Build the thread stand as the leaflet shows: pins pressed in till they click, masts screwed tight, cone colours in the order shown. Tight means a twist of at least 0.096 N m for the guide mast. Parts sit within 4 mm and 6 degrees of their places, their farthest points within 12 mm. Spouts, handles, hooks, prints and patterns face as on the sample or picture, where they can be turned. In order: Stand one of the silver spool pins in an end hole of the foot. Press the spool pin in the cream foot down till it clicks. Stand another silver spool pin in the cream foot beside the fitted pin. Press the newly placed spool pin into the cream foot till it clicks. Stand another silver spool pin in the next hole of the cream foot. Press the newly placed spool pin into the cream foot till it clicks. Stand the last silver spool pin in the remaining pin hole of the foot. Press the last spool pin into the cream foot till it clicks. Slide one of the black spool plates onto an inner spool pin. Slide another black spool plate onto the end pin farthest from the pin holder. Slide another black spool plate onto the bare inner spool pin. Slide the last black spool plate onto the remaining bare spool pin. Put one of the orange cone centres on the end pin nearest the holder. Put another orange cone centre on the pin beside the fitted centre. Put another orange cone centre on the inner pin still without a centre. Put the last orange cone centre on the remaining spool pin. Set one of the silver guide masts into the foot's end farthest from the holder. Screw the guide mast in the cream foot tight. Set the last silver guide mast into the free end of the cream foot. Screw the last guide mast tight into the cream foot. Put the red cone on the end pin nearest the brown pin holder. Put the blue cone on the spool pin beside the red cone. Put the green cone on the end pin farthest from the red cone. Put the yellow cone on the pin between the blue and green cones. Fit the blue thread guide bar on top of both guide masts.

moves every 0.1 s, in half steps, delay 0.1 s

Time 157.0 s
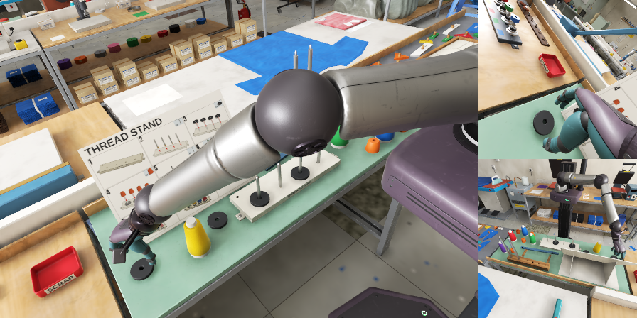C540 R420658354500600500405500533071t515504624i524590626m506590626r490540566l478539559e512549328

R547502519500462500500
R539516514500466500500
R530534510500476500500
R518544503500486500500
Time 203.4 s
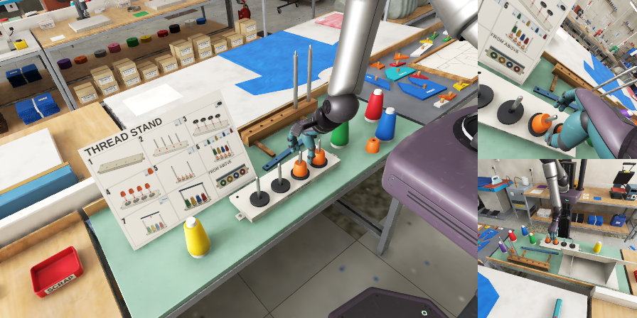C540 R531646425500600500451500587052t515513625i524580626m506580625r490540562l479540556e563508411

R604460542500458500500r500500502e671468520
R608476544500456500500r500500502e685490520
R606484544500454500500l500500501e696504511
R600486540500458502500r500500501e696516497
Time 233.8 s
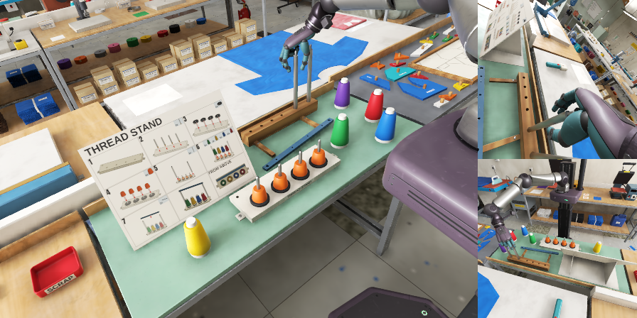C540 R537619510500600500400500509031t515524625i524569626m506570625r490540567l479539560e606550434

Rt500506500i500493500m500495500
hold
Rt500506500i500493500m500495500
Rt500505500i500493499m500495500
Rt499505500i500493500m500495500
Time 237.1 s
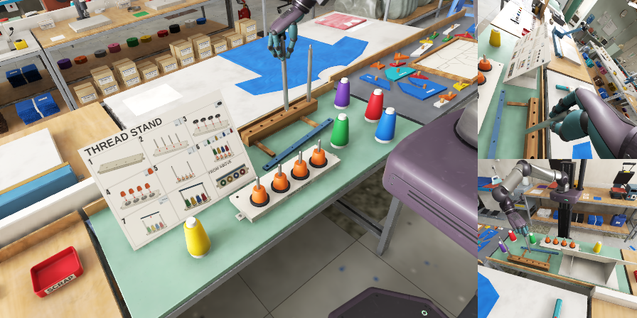C540 R524598485501600500401501487006t514536624i524554626m506559625r490543556l478542551e611531429

R449498403500476502500
R449500403498474502500
R449500403500474500500
R449500403500474500500e480496501
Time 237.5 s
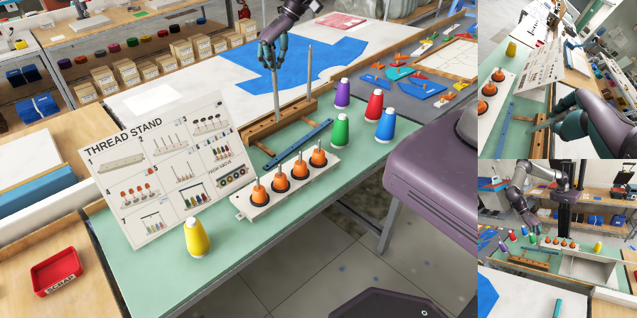C540 R515598468500600500404500473006t514536624i524554626m506559625r490543556l478542551e610527428

R449498403500476500500
R449500403500476500500
R449498403500476500500
R449500403500476500500
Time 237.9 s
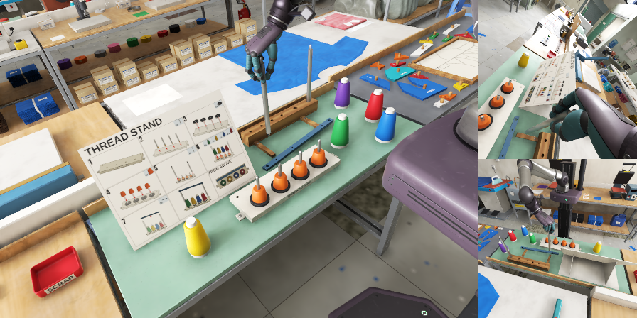C540 R506599452500600501409500458006t514536624i524554626m506559625r490543556l478542551e607526428

R449500403498476500500
R449500403498476500500
R449500403500476502500
R451500403500476502500t503517494m499490495e452504501
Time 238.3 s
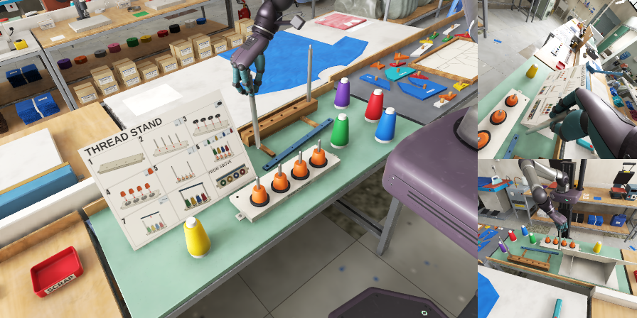C540 R497599435500600500416500445006t514536624i524554626m506559625r490543556l478542551e599524428

R451500403500476502500e448508501
R451500403500476500500e442510501
R451506405500476500500e438510498
R455518409500476500500
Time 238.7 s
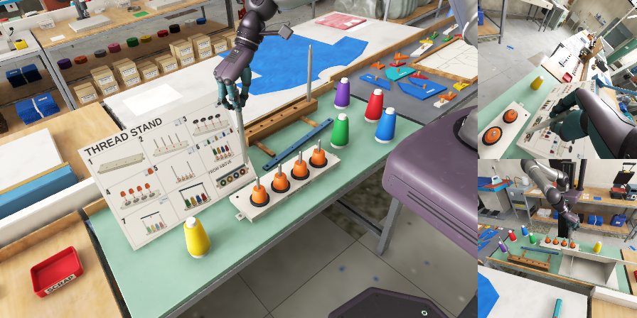C540 R488599418500600500425500434006t515536624i524554626m506559625r490543556l478542551e591525428

R466544430500482500500
R479566453500488500500
R491568477
R499554490
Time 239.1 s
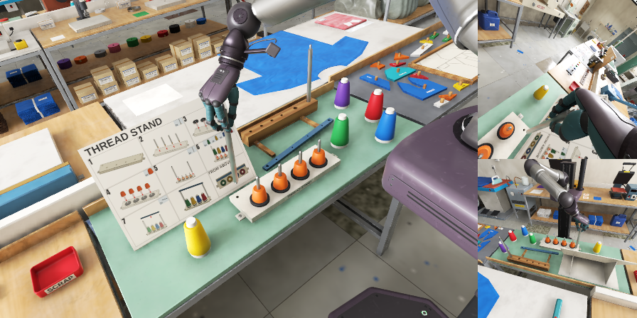C540 R481606405500600500433501425006t515536624i524554626m505559625r490543556l478542551e581528428

R502528498500500502500
hold
hold
hold
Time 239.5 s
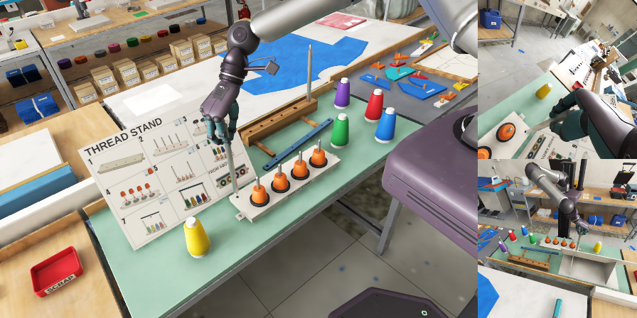C540 R480613404500600500434500425006t515536624i524554626m505559625r490543556l478542551e579532429

hold
hold
hold
hold
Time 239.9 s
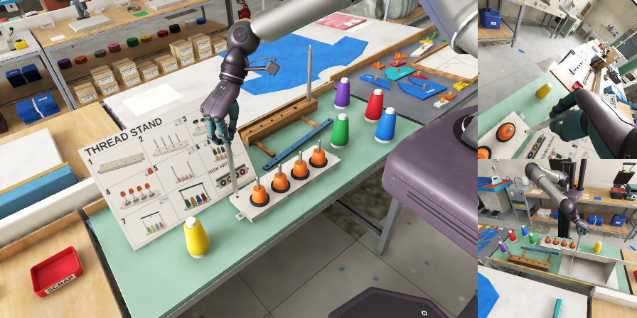C540 R480613404500600500434500425006t515536624i524554626m505559625r490543556l478542551e579532429

hold
R504498500
hold
hold
R506500500498500500500
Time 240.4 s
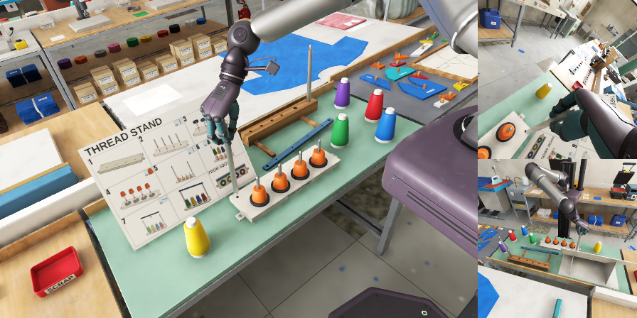C540 R480613404500600500434500425006t515536624i524554626m505559625r490543556l478542551e579532429

R506502500
R508504502496500500500
R508504502496500502500
hold
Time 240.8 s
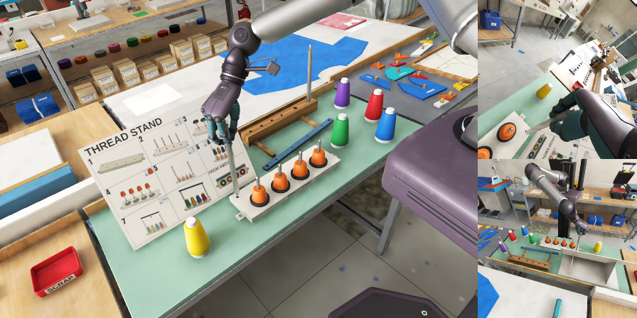C540 R481614404500600499434499425006t515536624i524554626m505559625r490543556l478542551e580533429

hold
hold
hold
R502498498t502517494i497490496m500491496
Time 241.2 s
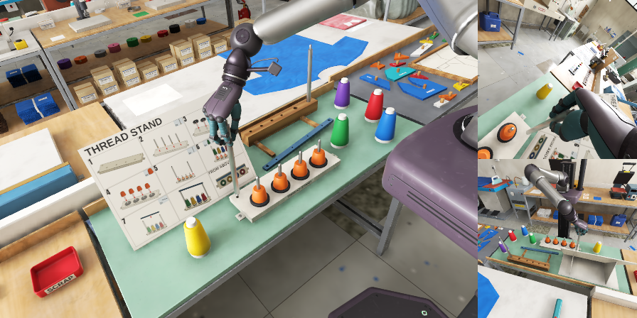C540 R481614405499600498434498425006t515536624i524554626m505559625r490543556l478542551e580534430

hold
hold
R502498496
R502496494
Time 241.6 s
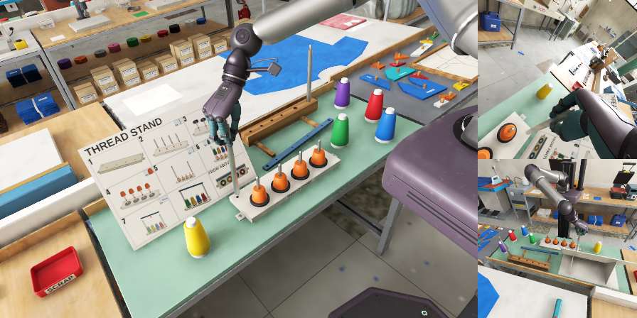C540 R481615405499600498434498425006t514535624i524554626m506559625r490543556l478542551e580534430

hold
hold
R502498498
hold
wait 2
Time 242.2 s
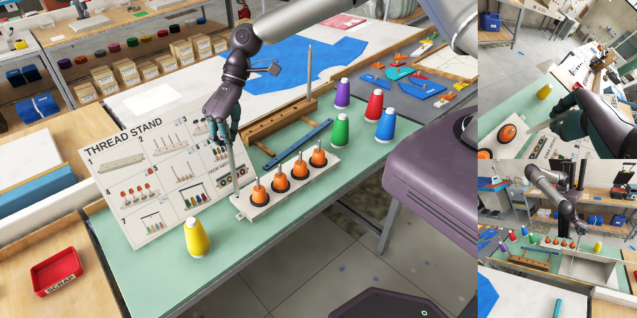C540 R481614404499600498434498425006t514535624i524554626m506559625r490543556l478542551e580534430

hold
R502502500
R502506500
R502510500
R502510500
hold
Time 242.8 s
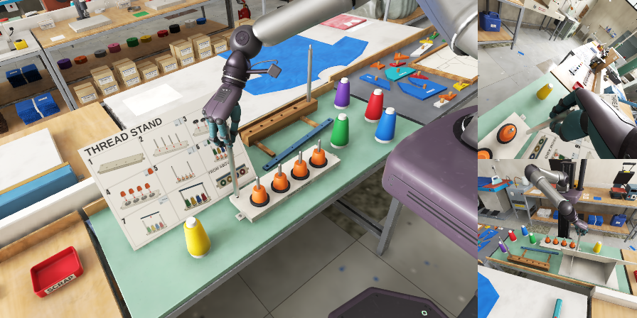C540 R481616404499600498434498425006t514535624i524554626m506559625r490543556l478542551e580535430

hold
R504498498500500500500
hold
hold
R502498500
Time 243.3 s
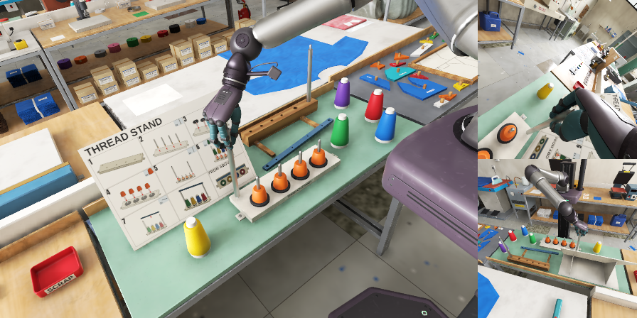C540 R481617404500600498434498425006t514535624i524554626m506559625r490543556l478542551e580535430

R502500500t502515494i498491496m500492496
R502502500
R502502500500504500500t501514496i498492497m500492497
R502500498500522500500t502514496i498494498
R502500498500546500500m500493497
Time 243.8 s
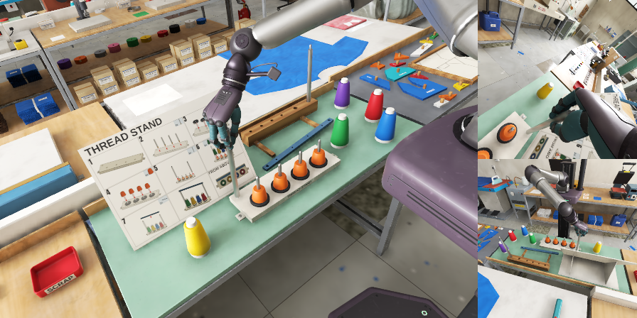C540 R481617404499600498434498425006t514535624i524552625m506559625r490543556l478542551e580535430

R502502496500578500500
R502502496500602500500
R502502494500604500500
R502502494500596500500
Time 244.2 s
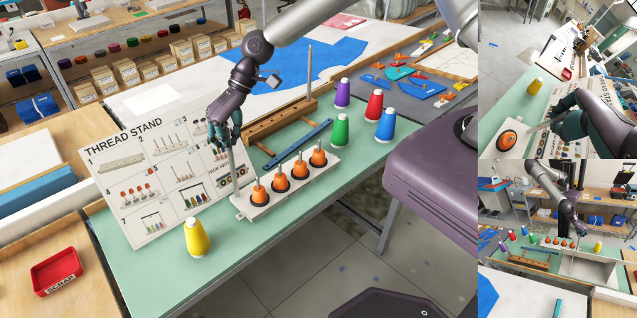C540 R481617404499600498410498456006t513535624i524552625m506559625r490543556l478542551e581522425

R500504496500586500500t504513496i498495498
R500502496500580500500
R500502498502576500500t505513496
R502500498502572500500
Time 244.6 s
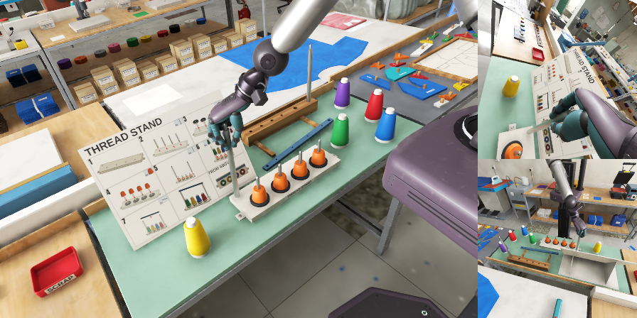C540 R480617404498600498400499509006t512535624i524551625m506560625r490543556l478542551e564498402

R500500500502570500500
R502502500502570500500
R502502500502570500500
R502502498502570498500
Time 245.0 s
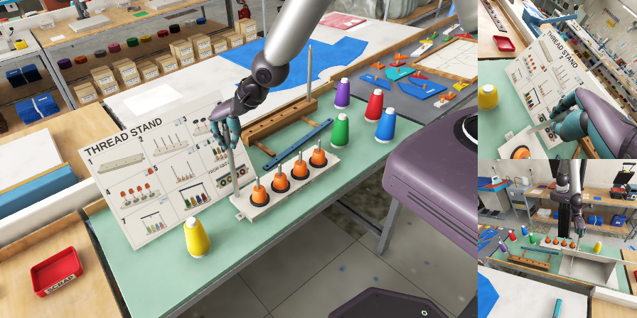C540 R480617404497600499413498550006t513535624i524552625m506560625r490543556l478542551e547490373

R502502500502570498500
R500502500502572498500
R500502500502574500500
R500502500502580500500e447636311
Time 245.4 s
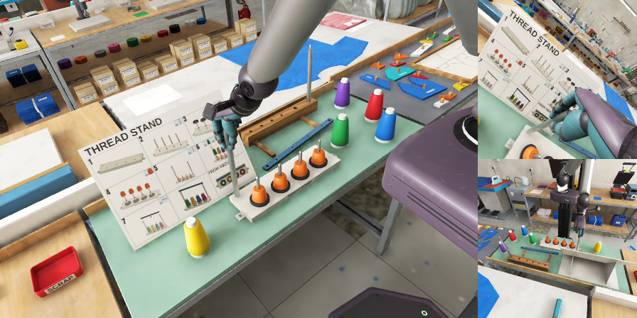C540 R480617404498600500441499581006t513535624i524553625m506559625r490543556l478542551e534497340

R500500500500594500500
R498500500500612498500
R498500500502624498500
R500500502502628498500
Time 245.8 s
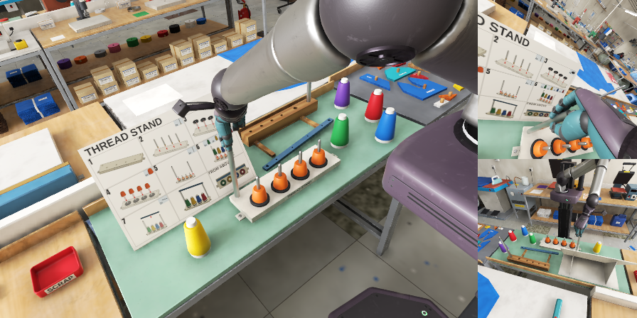C540 R479617404498600501492499600006t514535624i524552625m506559625r490543556l478542551e526522311

R502500502502628498500t505514496m500492497
R502500502500628498500
R502500502500628498500e448558607
R504502502498628498500
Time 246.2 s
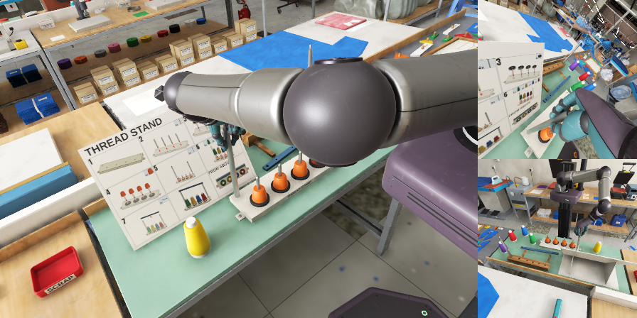C540 R479617405499600503563498577006t514535624i524553625m506560625r490543556l478542551e518542313

R504502502498628498500
R506500502498624500500e470522639
R506500500498606500500
R506500500498580500500
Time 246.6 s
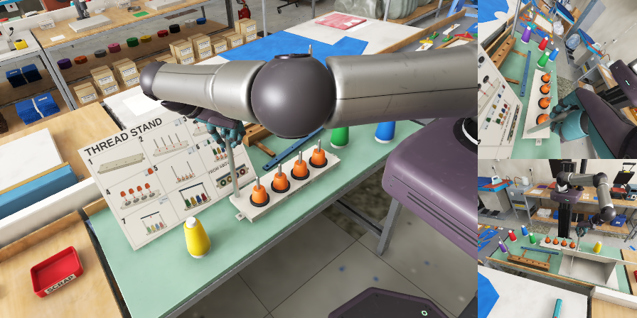C540 R480617405502600503599498512006t514536624i524553626m506560625r490543556l478542551e511548335

R504500498498546500500
R504500498498522500500
hold
hold
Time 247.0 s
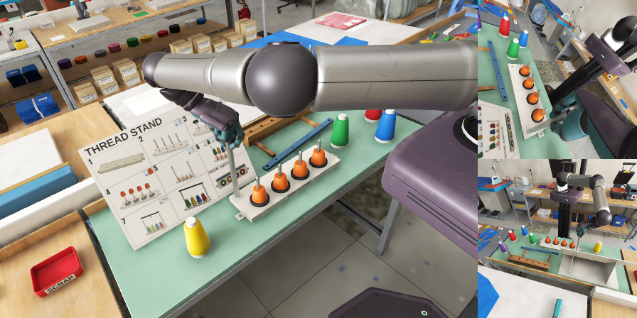C540 R480617406502600502597498476006t514536624i524553626m506560625r490543556l478542551e510548345

hold
R502496498
R502494498
hold
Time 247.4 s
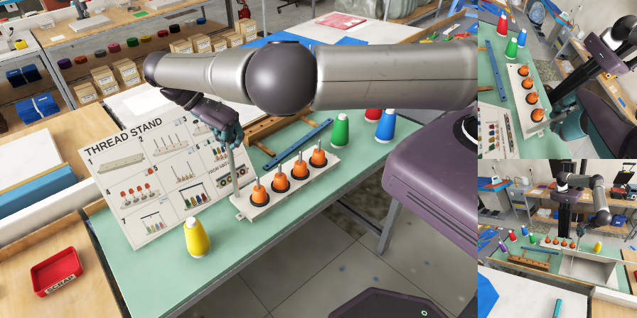C540 R480617405502600501597498475006t514535624i524553626m506560625r490543556l478542551e510548346

hold
R504494500t502507498i499496499m500495498
Rt499500500i500499500m500499500
R504492500t500498500i500502500m500502500
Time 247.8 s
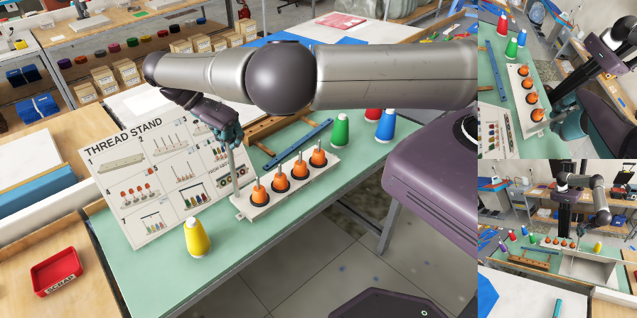C540 R480617405502600501597498475007t515535624i524554626m506560625r490543556l478542551e510548346

R504492498500496500500t500496500i500505500m500504500
R504496498500478500500t501490499i501517500m500510499r500499502l500499501
R502502496500452502500t501490499i499516499m500511499r500496504l501498505
R502504494500418502500t501494500i499510499m500504500r500499505l500499503e509502410
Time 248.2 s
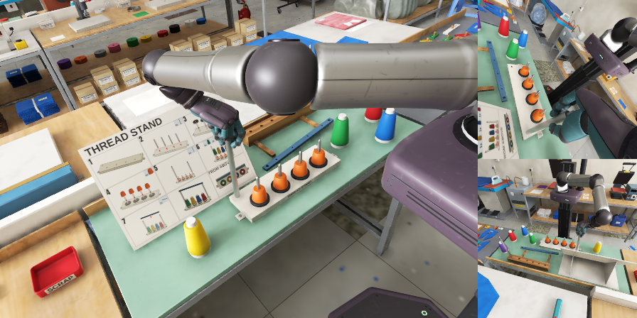C540 R480616406502600501598498479017t514531625i524560626m506565626r490543556l478542551e510547345

R502502492498390504500i499502499r500499503l501498504
R504500494498374502500i500499500r500501504l501498503
R504498496498368502500e540474368
R504498498500366500500r500501503l500500502
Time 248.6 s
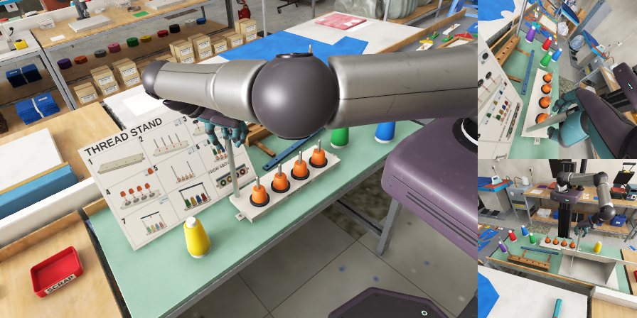C540 R480617405500600500594500535030t515524624i524569625m506569626r490541561l479539556e512546328

R504496498502364500500r500500502
R504496498504364500500l500500501
R504498498502366500500r500499501l500500501
R504500500502368500500r500499501
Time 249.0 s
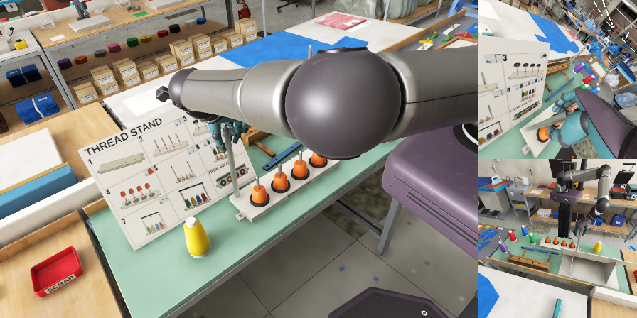C540 R480617405500600499539501592030t515525624i524569625m506569626r490541565l478539558e521537310

R504500500502374502500
R504498500502390502500r500500501
R504496500502408502500
R502496500500422502500l501500501
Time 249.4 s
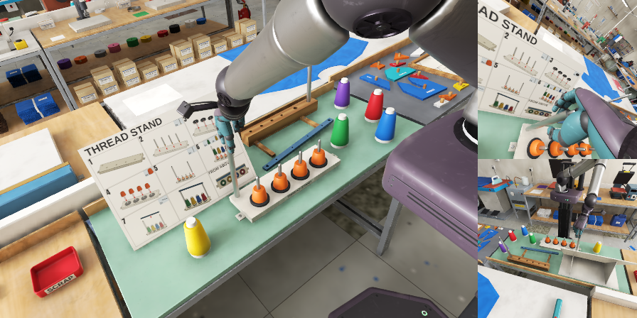C540 R481618405501600499465501594030t515525624i524569625m506569626r490540566l478539559e528510322

R500496498500428502500
R500494498500430502500
R500494498500432504500
R500494500498432502500
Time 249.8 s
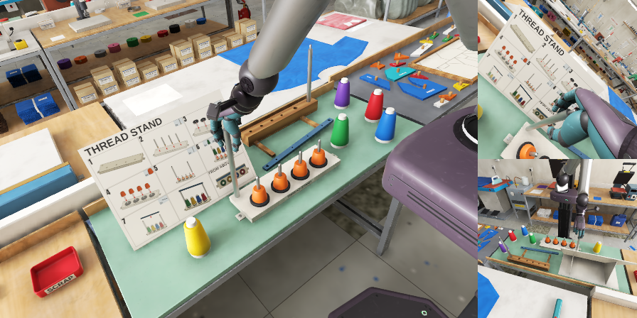C540 R480618405502600500427501569030t515525624i524569625m506569626r490541566l479539560e538493354

R500494500498432502500
R500496500498430502500
R502496500498428502500
R504498500498426502500
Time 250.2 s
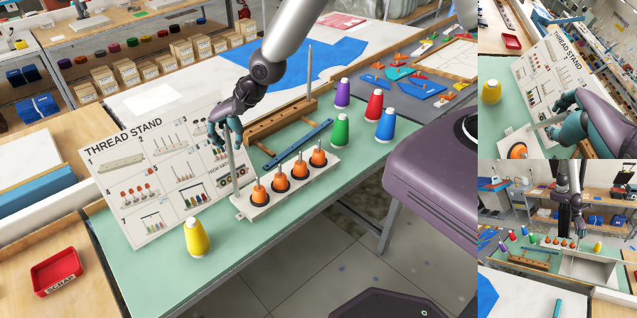C540 R480618404501600500406501533030t515525624i524569625m506569626r490541566l479539560e552491383

R504496502498416502500
R504498500498400500500
R502496504498386502500e599668656
R502494506498376502500
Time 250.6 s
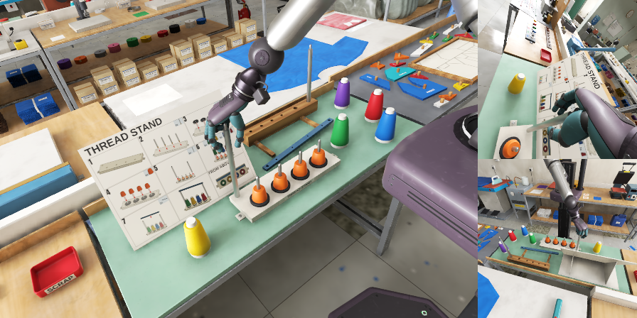C540 R480618404501600501401501483030t515525624i524569625m506569626r490541566l479539560e571505412

R504496504496370502500
R504498502496368500500
R506502500498366498500
R504502498498366498500
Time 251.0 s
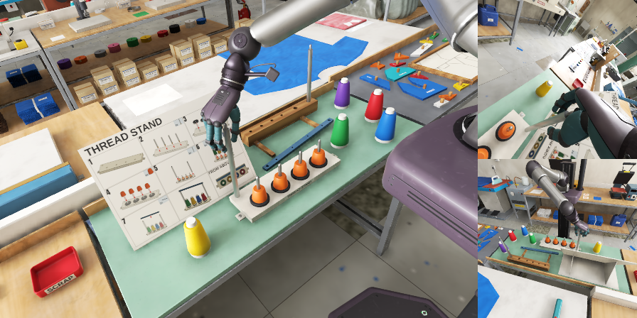C540 R480617405500600501440501420030t515525624i524569625m506569626r490541566l479539560e576532428

R504502496498366498500
R504500496498366498500
R504500496500376496500
R504498496500396496500e407522447
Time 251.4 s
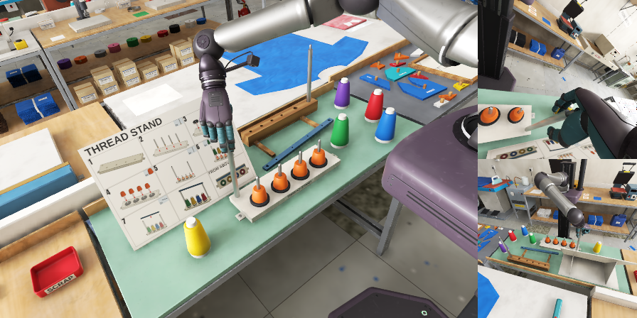C540 R480617405499600500516500401030t515525624i524569625m506569626r490541566l479539560e557543424

R504498496500426496500
hold
R506500498502484498500
hold
